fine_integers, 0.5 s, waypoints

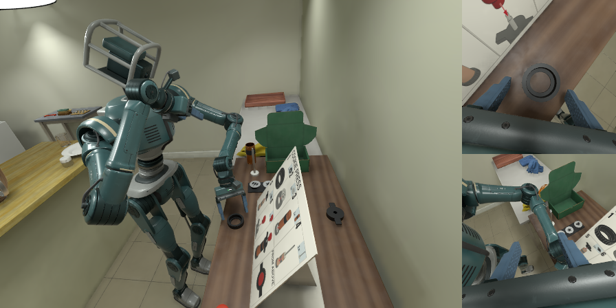R 342 -69 455, 6 78 -63, 100 -5 3, 63. L 451 -79 40, 26 -32 -91, -76 -65 2, 91. Base. Camera 771 -647 698, -40 77 -50, 91 39 -13
34193,-6946,45471,-17329,-16702,-8610,6255,45088,-7910,3977,26343,-12025,5632,9117,0,0,0

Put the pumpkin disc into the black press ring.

34717,-5633,31471,-20872,-16977,-7060,6254,43505,3381,8977,29664,-3732,5292,7517,5,6,0
